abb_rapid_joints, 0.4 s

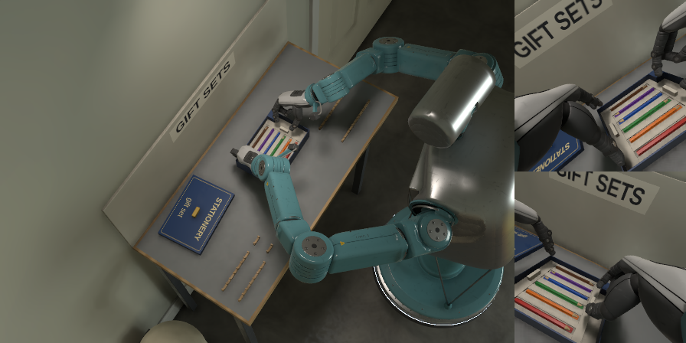R joints 76 16 -57 106 30 -93 83, 594 -2 82, 9 37 -92, 98 -18 2, 21, tips 15 21 124, 16 72 126, 7 43 74. L joints 128 42 -119 102 76 -41 63, 621 151 80, -2 -20 -98, -98 18 -2, 92, tips 15 8 124, 23 -97 127, 7 -102 125. Torso joints 164. Base. Camera 194 831 1799, 22 -35 -91, -91 -40 -7
T_ROB_R: MoveAbsJ [76.4,16.4,-56.6,106.0,30.3,-92.5,82.8], vmax, fine, tool0;
T_ROB_R: g_MoveTo 21.3;
T_ROB_R: Set_thumb [14.8,21.3,124.4];
T_ROB_R: Set_index [15.5,72.0,125.7];
T_ROB_R: Set_middle [6.6,43.1,73.6];
T_ROB_L: MoveAbsJ [127.8,42.1,-119.1,102.2,75.9,-41.3,63.0], vmax, fine, tool0;
T_ROB_L: g_MoveTo 92.4;
T_ROB_L: Set_thumb [14.7,7.9,123.8];
T_ROB_L: Set_index [23.3,-96.9,126.9];
T_ROB_L: Set_middle [6.7,-102.2,125.1];
Set_torso [164.2];
Set_base [0.0,0.0,0.0];

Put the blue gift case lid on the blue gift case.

T_ROB_R: g_MoveTo 21.8;
T_ROB_R: Set_thumb [14.9,21.0,124.5];
T_ROB_R: Set_index [15.5,71.8,125.7];
T_ROB_R: Set_middle [6.6,43.2,73.8];
T_ROB_L: MoveAbsJ [126.1,43.6,-119.3,94.7,80.2,-41.5,52.9], vmax, fine, tool0;
T_ROB_L: g_MoveTo 66.2;
T_ROB_L: Set_thumb [14.9,-4.0,124.4];
T_ROB_L: Set_index [24.3,-83.5,125.5];
T_ROB_L: Set_middle [6.7,-82.1,125.1];
Set_base [0.1,-0.1,0.0];
